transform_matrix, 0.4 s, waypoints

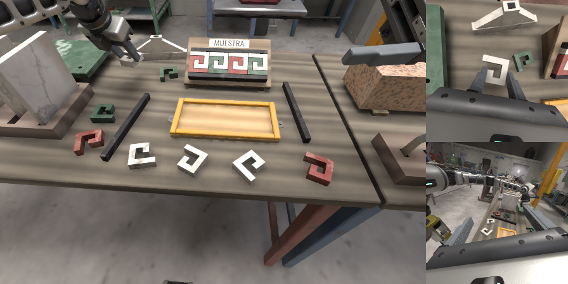R 417 -138 282, -11 99 -7, 91 13 40, 110. L 668 289 88, 46 -12 -88, -25 -97 0, 42. Base. Camera 117 6 377, 64 5 -76, 7 -100 0
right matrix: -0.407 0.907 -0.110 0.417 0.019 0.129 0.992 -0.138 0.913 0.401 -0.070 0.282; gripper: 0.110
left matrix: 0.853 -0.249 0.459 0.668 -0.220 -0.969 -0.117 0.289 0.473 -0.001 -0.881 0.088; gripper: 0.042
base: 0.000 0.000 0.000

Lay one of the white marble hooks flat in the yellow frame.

right matrix: -0.407 0.907 -0.109 0.417 0.019 0.128 0.992 -0.138 0.913 0.402 -0.070 0.282
left matrix: 0.879 -0.096 0.467 0.566 -0.084 -0.995 -0.046 0.160 0.469 0.001 -0.883 0.093; gripper: 0.032
